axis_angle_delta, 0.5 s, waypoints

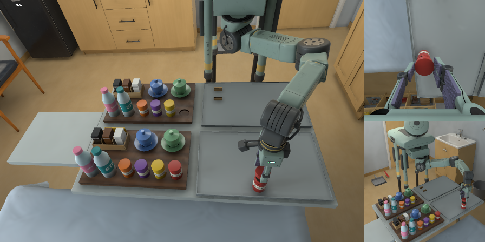R 811 110 121, 0 0 -100, -100 -3 0, 43. Base. Camera 1206 -3 804, -63 -19 -76, -18 98 -10

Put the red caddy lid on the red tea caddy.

position: 0.1 0.0 -1.1; rotation: 0.32 -0.20 0.93 0.3; gripper: 2.8
base: 0.0 0.0 0.0
